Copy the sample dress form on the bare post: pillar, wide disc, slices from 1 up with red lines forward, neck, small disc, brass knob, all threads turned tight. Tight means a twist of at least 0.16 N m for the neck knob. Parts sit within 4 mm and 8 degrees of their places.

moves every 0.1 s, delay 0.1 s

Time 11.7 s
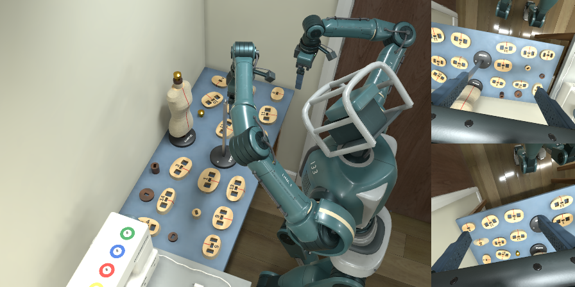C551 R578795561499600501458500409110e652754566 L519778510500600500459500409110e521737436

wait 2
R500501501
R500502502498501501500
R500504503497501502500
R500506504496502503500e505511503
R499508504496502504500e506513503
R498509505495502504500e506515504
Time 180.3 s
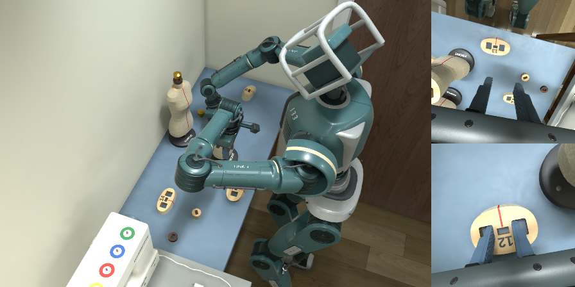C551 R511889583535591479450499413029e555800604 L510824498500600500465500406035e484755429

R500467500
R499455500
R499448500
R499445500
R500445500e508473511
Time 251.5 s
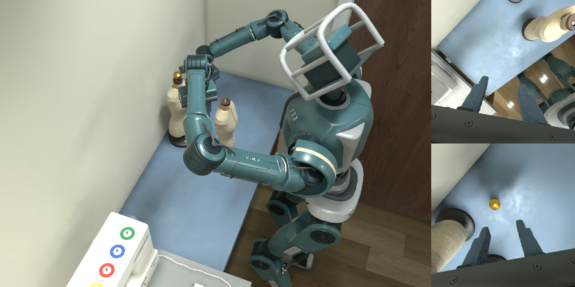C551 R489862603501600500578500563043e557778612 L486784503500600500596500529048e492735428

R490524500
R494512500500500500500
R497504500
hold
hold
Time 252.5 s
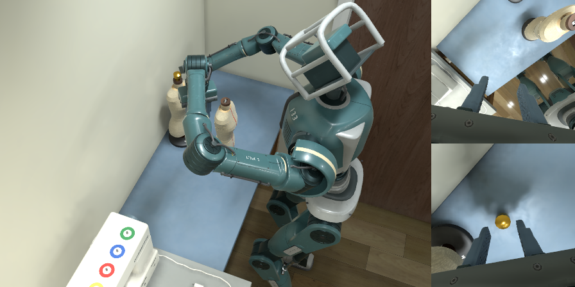C551 R484880604500600500578500562043e550789605 L486785503501600500596500529048e492735428

R500519500
R499514500
R500509500
R500504500
hold
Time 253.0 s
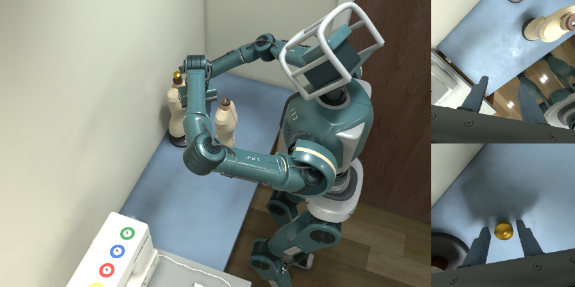C551 R484888604499600500579501562043e549795601 L486785503501600500596500529048e492735428

hold
R500500500500500500460
R500500500500500500460
R500500500500500500460
hold
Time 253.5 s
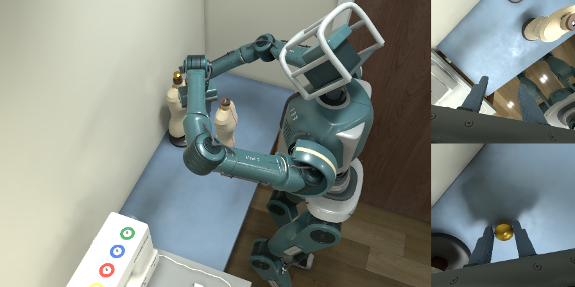C551 R484888604499600500579501562030e549795601 L486784503500600500596500529048e492735428

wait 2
R500499500
R500494500
R501486501e502488507
R504473502e505477513
R508462502e513473519
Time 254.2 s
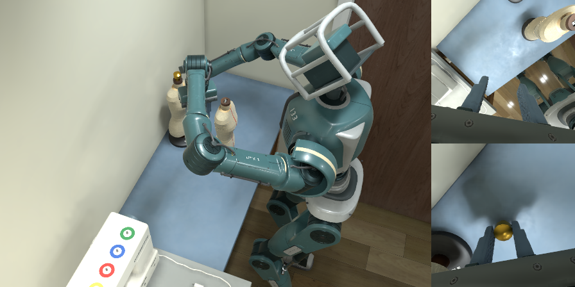C551 R484885604499600500579501562029e549793602 L486785503501600500596499529048e492735428

R513454498e519470522
R518451492e523467522
R520450486
R520451481
R518452477
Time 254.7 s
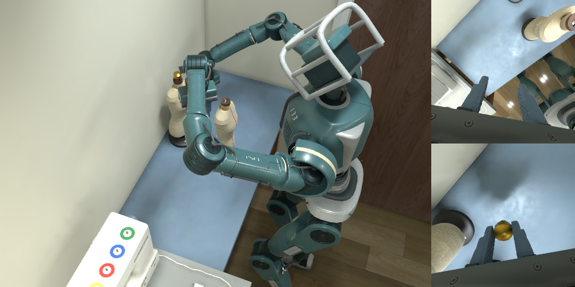C551 R491862601498600500578501562029e559777613 L486784503501600500596499529048e492735428

R516453476499499499500
R514455476499494499500e510478504
R512456476500489499500e508478502
R510461477500485499500e504482500
R508465479500482499500e504485500
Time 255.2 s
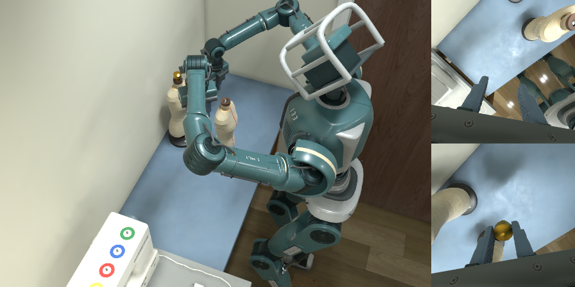C551 R499838589499600500573501568029e567765617 L486785503501600500596499529048e492735428

R507468481500480500500e502487499
R505469482500480500500e500489498
R505470482499481500500e499488497
R505470482499481499500
R504470481500481500500
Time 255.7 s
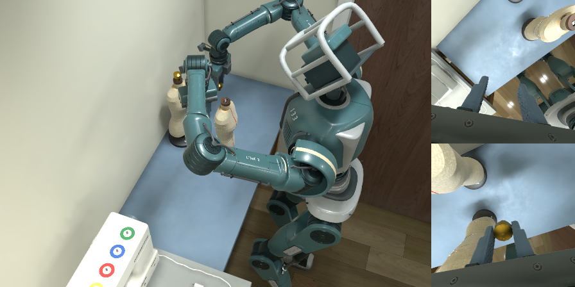C551 R503822579499600500546501589029e568758616 L486785503501600500596499529048e492735428

R503469479500481500500
R504468476500481500500
R505466472500482499500
R505467466500488500500e488480487
R505470462e486479484
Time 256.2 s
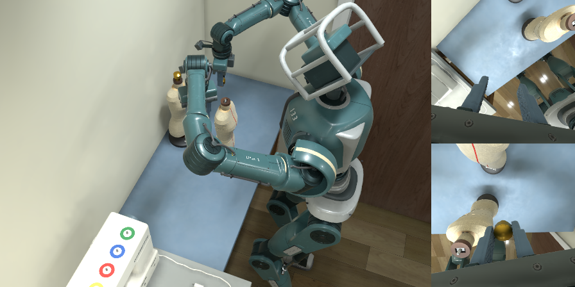C551 R505805567499600500514501599029e565752613 L486785503501600500596500529048e492735428

R505480462e485483484
R506491465e486489486
R506500471
R505505478
R503509487
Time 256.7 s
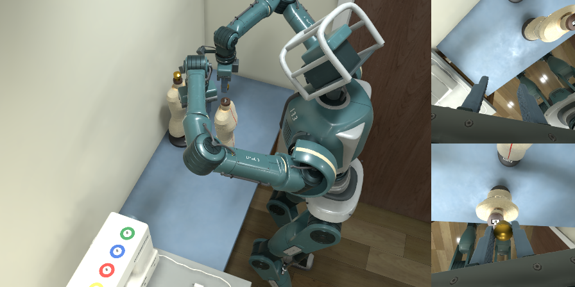C551 R508797549499600500509500600029e558744605 L486785503501600500596499529048e492735428

R501511495
R500508500
hold
hold
L500500500
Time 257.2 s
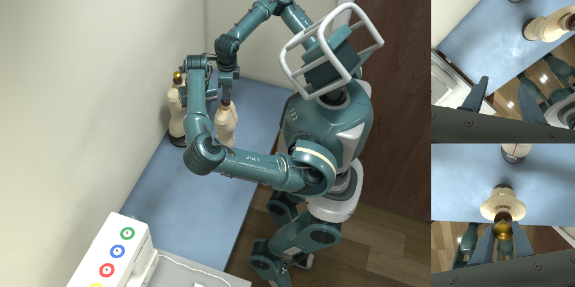C551 R509800545499600499510501600029e556745605 L486784503501600500596500529048e492735428

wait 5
R500500500
R499501500
R499503500
R500504500
R500504500
R500504500
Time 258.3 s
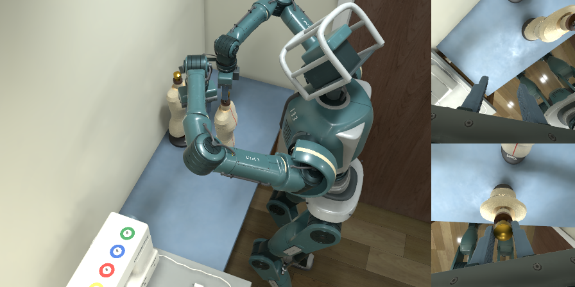C551 R508801546499600499510501600029e555746605 L486785503501600500596499529048e492735428

R500504500
R501504500
R501503500
R500500500
hold
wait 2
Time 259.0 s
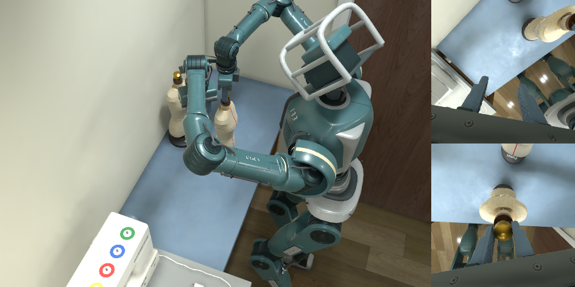C551 R508803546499600499510501600029e555747605 L486785503501600500596499529048e492735428

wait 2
R501500500500502500506
R501500500500511500500
R501500500500523499500
R501500500500538499500e502492498
R501500500500549500500
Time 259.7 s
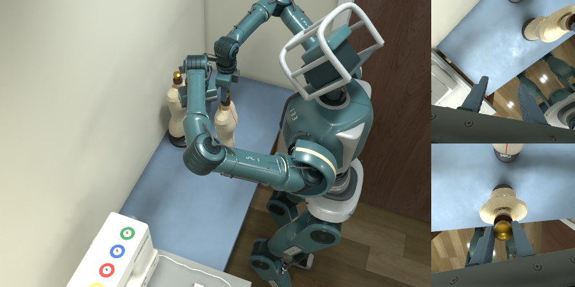C551 R508803546499600499532501595029e555746605 L486785503501600500596499529048e492735428

R500500500500555500500
R500500500500556500500e503490497
R500500500500556500500
R500500500499555500500e504488496
R500499500499555500500
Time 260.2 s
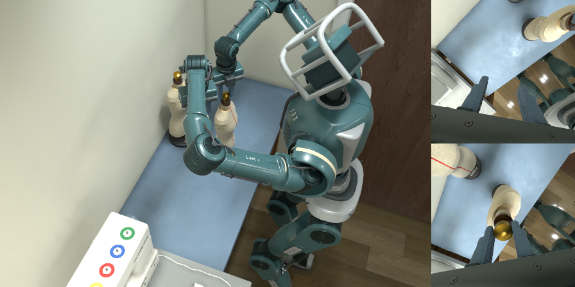C551 R508803546499600499596501527029e557741603 L486785503501600500596499529048e492735428

R500499500500556500500e504487495
R499499500500556500500
R499499500500556500500e504486494
R499499500500556500500
R499499500500556500500e504485492
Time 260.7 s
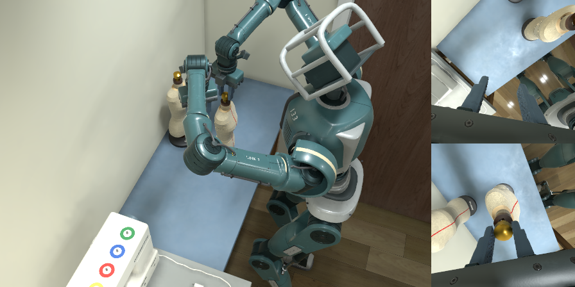C551 R509803546499600499575500434029e559735601 L486784503500600500596500529048e492735428

R498499501500556500500
R498499501500556500500e504485491
R498499501500556501500
R498499501500557501500e505483489
R498499502500556501500
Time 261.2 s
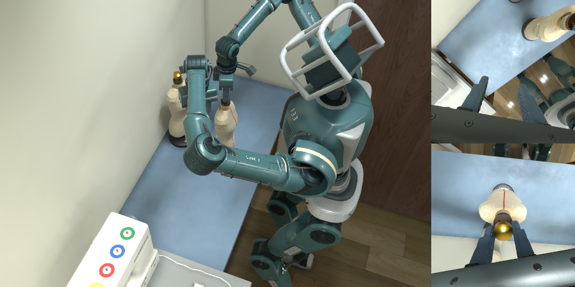C551 R509803545499600499485499401029e560728596 L486784503500600500596500529048e492735428

R498499502500556501500
R498499502500556500500e503493494
R498499503500556500500e501500499
R498499503501556501500e501500500
R499499503501554501500e500500501
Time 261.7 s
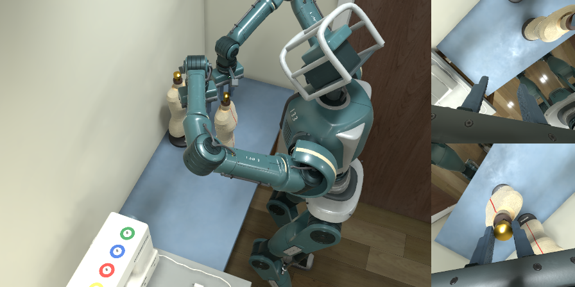C551 R509803545499600499408499460029e562723592 L486785502501600500596499529048e492735428

R499499503501545500500
R499499503500533500500
R499499503501518500500
R499499503501507500500
hold
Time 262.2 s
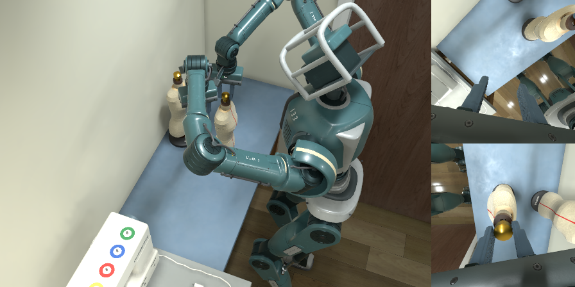C551 R508803545499600499402499519029e562722591 L486784503500600500596500529048e492735428

hold
R500500501500500500500
hold
hold
hold
R500500500500500500500
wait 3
R500500500500500500510
R500500500500500500509
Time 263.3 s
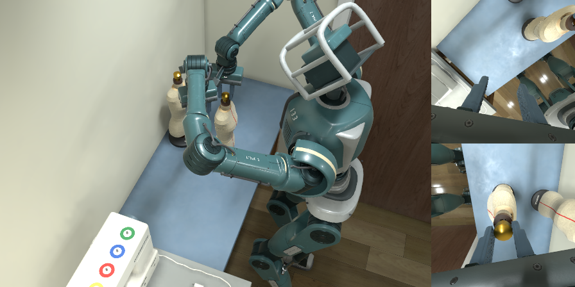C551 R508803545499600499402499520029e562721591 L486785503501600500596499529048e492735428

hold
hold
hold
R500500501501492500500
R500499502501480500500
R500499502500466500500
